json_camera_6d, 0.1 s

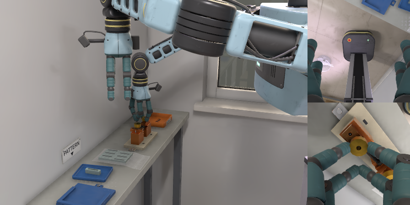R -52 60 1567, 0 95 30, 48 27 -84, 18, tips 19 -17 130, 19 17 130, -19 5 127, -19 -5 126. L -83 -37 967, 0 95 30, -8 -30 95, 112, tips 19 66 131, 19 -66 131, -19 -66 131, -19 66 131. Base. Camera 618, 1 -95 -30
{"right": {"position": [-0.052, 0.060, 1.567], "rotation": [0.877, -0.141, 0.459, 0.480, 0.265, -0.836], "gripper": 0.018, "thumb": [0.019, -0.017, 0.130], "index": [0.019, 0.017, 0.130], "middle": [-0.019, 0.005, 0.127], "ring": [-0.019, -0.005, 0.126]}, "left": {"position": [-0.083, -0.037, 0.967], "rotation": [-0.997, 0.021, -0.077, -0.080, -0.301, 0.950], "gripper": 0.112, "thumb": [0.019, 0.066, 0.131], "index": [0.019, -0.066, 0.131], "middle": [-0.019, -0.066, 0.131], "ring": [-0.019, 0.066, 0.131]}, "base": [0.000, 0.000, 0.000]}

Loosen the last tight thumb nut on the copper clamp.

{"right": {"position": [-0.041, 0.062, 1.558], "rotation": [0.347, -0.283, 0.894, 0.938, 0.106, -0.330], "gripper": 0.004, "thumb": [0.018, -0.012, 0.129], "index": [0.019, 0.008, 0.127], "middle": [-0.019, 0.002, 0.125], "ring": [-0.019, -0.001, 0.125]}, "left": {"position": [-0.082, -0.037, 0.967], "rotation": [-0.997, 0.021, -0.077, -0.080, -0.302, 0.950], "gripper": 0.112, "thumb": [0.019, 0.066, 0.131], "index": [0.019, -0.066, 0.131], "middle": [-0.019, -0.066, 0.131], "ring": [-0.019, 0.066, 0.131]}, "base": [0.000, 0.000, 0.000]}
